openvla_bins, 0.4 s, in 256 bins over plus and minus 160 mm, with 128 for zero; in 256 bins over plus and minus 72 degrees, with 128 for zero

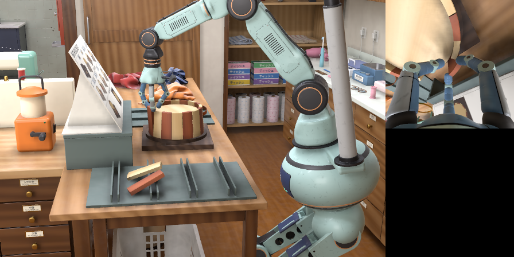R -145 -82 1896, 0 95 32, -89 14 -43, 31, tips 0 -20 143, 23 9 145, -23 9 145. Base. Camera 633, 0 -95 -30

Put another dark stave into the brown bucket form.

128 133 129 128 128 128 29 128 128 128 128 128 128 128 128 128 128 128 128
